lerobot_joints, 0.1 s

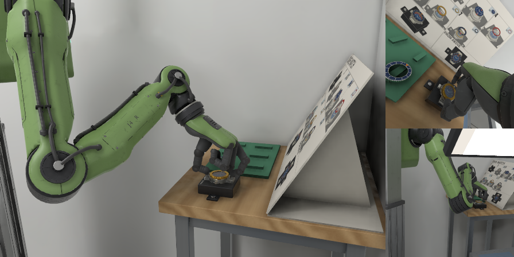R joints -8 33 134 -104 52, 377 -332 29, -6 -7 -100, 74 -68 0, 28, tips 17 17 107, 16 76 107, 6 44 64, -10 42 57. Torso joints 715. Base. Camera 58 -939 331, 38 89 -27, 92 -40 -3
{"j1.pos": -8.4, "j2.pos": 32.6, "j3.pos": 134.1, "j4.pos": -103.7, "j5.pos": 52.1, "grip.pos": 30, "thumb_x.pos": 16.8, "thumb_y.pos": 16.9, "thumb_z.pos": 106.7, "index_x.pos": 16.2, "index_y.pos": 76.1, "index_z.pos": 107.3, "middle_x.pos": 6.5, "middle_y.pos": 44.4, "middle_z.pos": 64.2, "ring_x.pos": -10.4, "ring_y.pos": 42.4, "ring_z.pos": 57.1, "t1.pos": 714.7, "forward.pos": 0.0, "left.pos": 0.0, "turn_left.pos": 0.0}

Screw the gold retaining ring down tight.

{"j1.pos": -10.2, "j2.pos": 32.9, "j3.pos": 134.9, "j4.pos": -97.9, "j5.pos": 32.3, "grip.pos": 30, "thumb_x.pos": 16.5, "thumb_y.pos": 16.9, "thumb_z.pos": 106.7, "index_x.pos": 16.0, "index_y.pos": 76.7, "index_z.pos": 107.3, "middle_x.pos": 6.5, "middle_y.pos": 44.4, "middle_z.pos": 70.2, "ring_x.pos": -10.4, "ring_y.pos": 41.4, "ring_z.pos": 62.2, "t1.pos": 714.7, "forward.pos": 0.0, "left.pos": 0.0, "turn_left.pos": 0.0}
